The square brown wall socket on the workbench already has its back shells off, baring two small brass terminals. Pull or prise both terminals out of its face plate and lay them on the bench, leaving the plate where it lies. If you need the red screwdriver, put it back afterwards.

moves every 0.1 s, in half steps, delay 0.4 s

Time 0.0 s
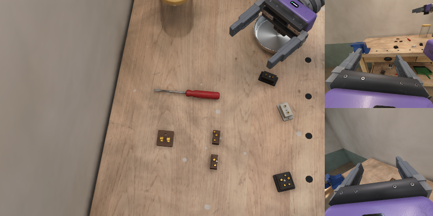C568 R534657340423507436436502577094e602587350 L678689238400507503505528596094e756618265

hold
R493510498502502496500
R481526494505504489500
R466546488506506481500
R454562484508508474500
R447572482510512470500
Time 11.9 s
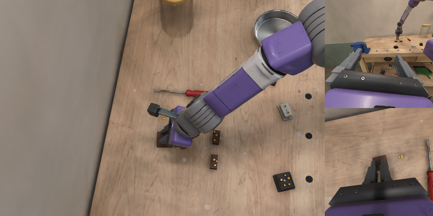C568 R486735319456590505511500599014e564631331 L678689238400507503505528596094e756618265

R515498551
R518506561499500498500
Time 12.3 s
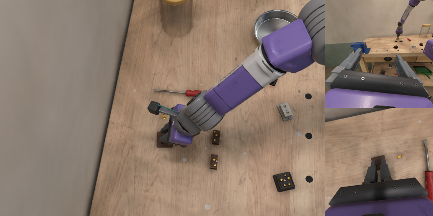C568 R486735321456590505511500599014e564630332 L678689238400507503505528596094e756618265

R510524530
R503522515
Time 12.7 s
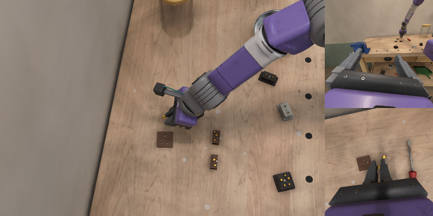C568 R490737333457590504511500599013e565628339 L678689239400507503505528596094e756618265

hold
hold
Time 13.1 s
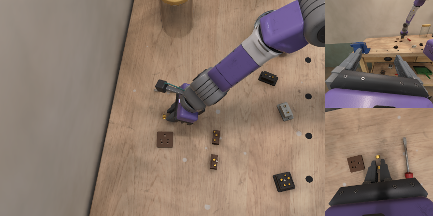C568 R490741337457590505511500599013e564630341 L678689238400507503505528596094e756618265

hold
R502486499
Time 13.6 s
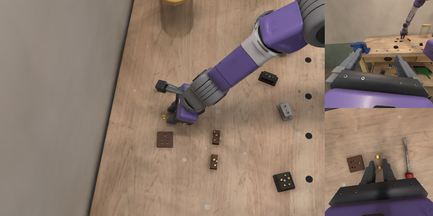C568 R490741337457590505511500599024e563631341 L678689238400507503505528596094e756618265

R520428500
R531426502500500497540
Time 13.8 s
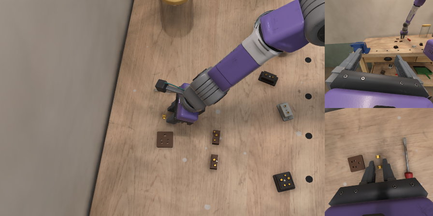C568 R491739337457590505511500599024e564630341 L678689238400507503505528596094e756618265

R540430500500500497540
R544436500500500497540
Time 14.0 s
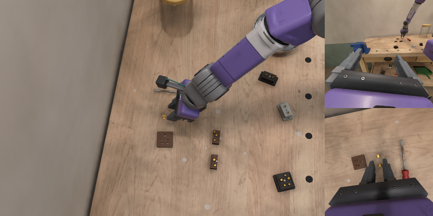C568 R492733336457590504511500599024e565626342 L678689238400507503505528596094e756618265

R540452500500500497527
R531468502
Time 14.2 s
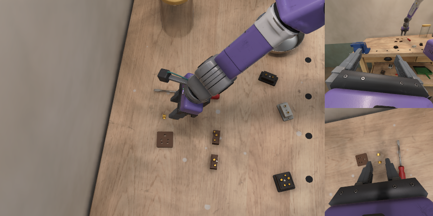C568 R494725337458591504511500599045e569619344 L678689239400507503505528596094e756618265

R516484501
R504494499
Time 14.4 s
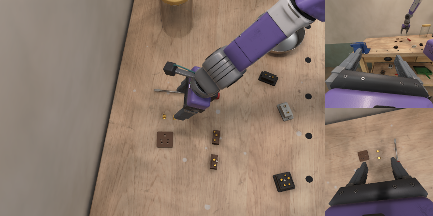C568 R499717337459591504511500599074e573612345 L678689238400507503505528596094e756618265

hold
hold
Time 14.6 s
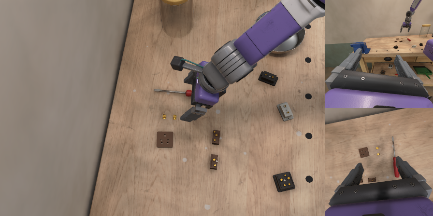C568 R503712337459591505511500599094e578606345 L678689238400507503505528596094e756618265

hold
hold
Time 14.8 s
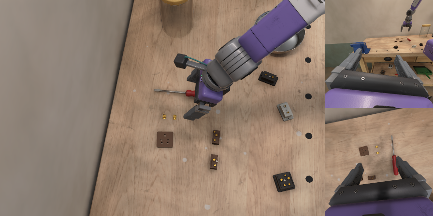C568 R504711337459591504511500599094e580604345 L678689238400507503505528596094e756618265

hold
hold
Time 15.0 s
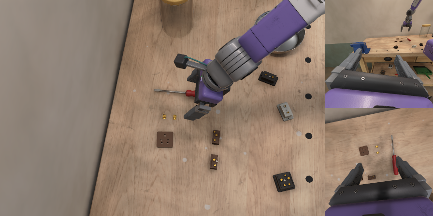C568 R504711337460591505511500599094e580604345 L678689238400507503505528596094e756618265

hold
hold
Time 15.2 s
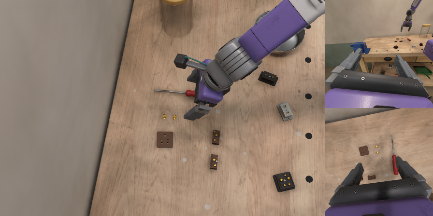C568 R504711337460591505511500599094e580604345 L678689238400507503505528596094e756618265

hold
hold
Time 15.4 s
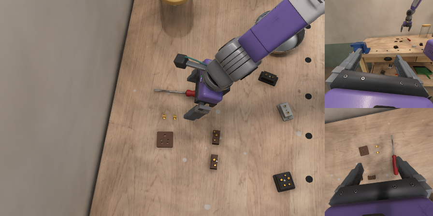C568 R504711337460591505511500599094e580604345 L678689238400507503505528596094e756618265

hold
hold
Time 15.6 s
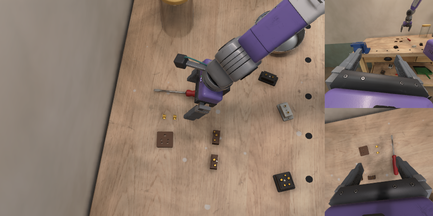C568 R504711337460591505511500599094e580604345 L678689238400507503505528596094e756618265

done
